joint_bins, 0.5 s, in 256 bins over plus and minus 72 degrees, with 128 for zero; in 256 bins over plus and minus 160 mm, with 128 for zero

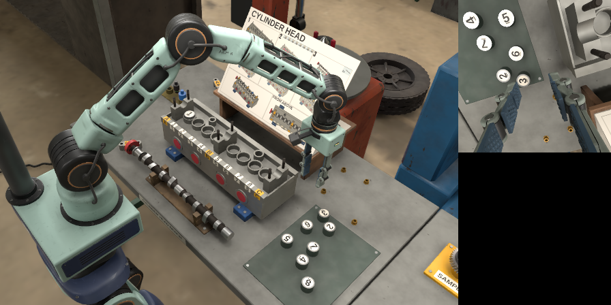R joints 12 46 -25 79 21 60 -39, 548 -267 200, 0 1 -100, 3 100 1, 44. Torso joints 427. Base. Camera -175 -737 1120, 47 53 -71, 75 -66 0

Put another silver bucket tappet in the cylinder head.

145 151 138 110 127 121 102 81 128 128 128 128
